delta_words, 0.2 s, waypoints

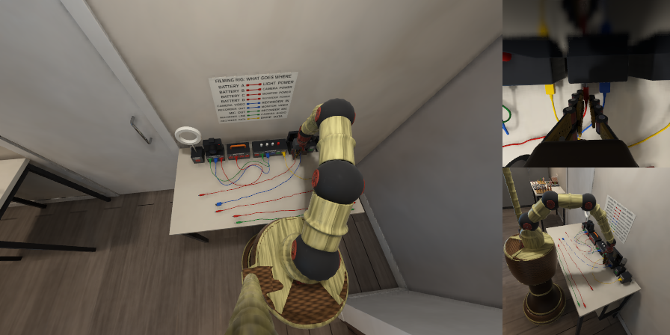R 311 998 640, 0 100 4, 99 -1 12, 10. Base. Head -6 61. Camera 1051, 0 88 48, 100 0 0

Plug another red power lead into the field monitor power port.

R away 4 tipaway 0 close 10 B500500500
